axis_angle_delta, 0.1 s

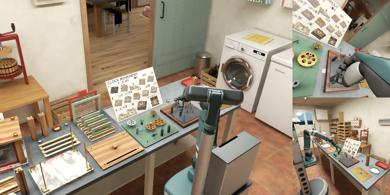R 484 -241 152, 0 1 -100, 85 -53 -1, 8, tips 16 35 124, 21 56 125, 4 59 126. Base. Camera -564 890 1186, 66 -53 -53, -61 -79 3

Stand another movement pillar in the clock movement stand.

position: -0.1 -3.8 0.3; rotation: -0.10 -0.10 -0.99 3.5; gripper: 0.0; thumb: 0.0 1.0 -0.3; index: -0.1 -0.5 -0.2; middle: 0.0 -0.6 -0.3
base: 0.0 0.0 0.0
